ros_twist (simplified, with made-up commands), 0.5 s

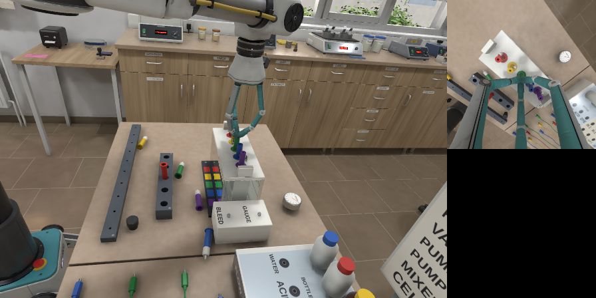R 703 -259 186, 1 1 -100, 2 -100 -1, 0, tips 0 -7 199, 4 2 198, -6 1 198. Base. Camera 409 -776 526, 37 75 -55, 92 -38 10

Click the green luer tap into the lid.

twist: {linear: {x: 0.004, y: 0.001, z: 0.032}, angular: {x: 0.00, y: -0.02, z: -0.01}}
gripper: {position: 0.000}
thumb: {thumb_x: 0.000, thumb_y: 0.009, thumb_z: -0.003}
index: {index_x: -0.010, index_y: -0.006, index_z: -0.005}
middle: {middle_x: 0.011, middle_y: -0.006, middle_z: -0.006}
cmd_vel: {linear: {x: -0.001, y: 0.000}, angular: {z: 0.000}}
